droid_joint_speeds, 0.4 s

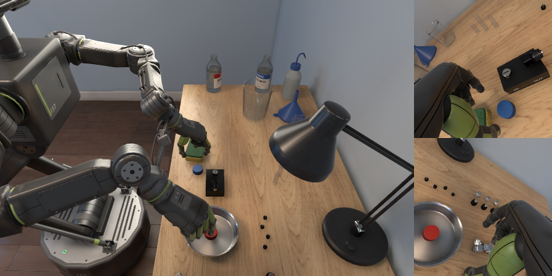R joints 100 66 -93 89 -110 68 -137, 568 -419 161, 0 0 -100, 96 -27 0, 47, tips 15 4 124, 15 89 125, 6 44 74, -10 40 66, -22 39 60. L joints 87 -7 -88 68 50 -87 84, 553 -116 86, -1 1 -100, -99 -15 1, 37, tips 15 -11 124, 15 -83 125, 6 -44 75, -10 -40 66, -21 -39 60. Torso joints 298. Camera 614 -733 728, -2 73 -68, 100 2 -1

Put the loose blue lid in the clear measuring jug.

[0.00, 0.00, 0.00, 0.00, 0.00, 0.00, 0.00, 0.51, 0.000, 0.000, 0.000, 0.000, 0.000, 0.000, 0.000, 0.000, 0.000, 0.000, 0.000, 0.000, 0.000, 0.000, 0.000, -0.18, -0.05, -0.19, -0.15, -0.10, 0.24, 0.08, 0.72, 0.000, -0.024, 0.000, -0.001, 0.020, 0.001, 0.000, 0.000, -0.003, 0.000, 0.000, -0.003, -0.001, 0.000, -0.003, 0.002]
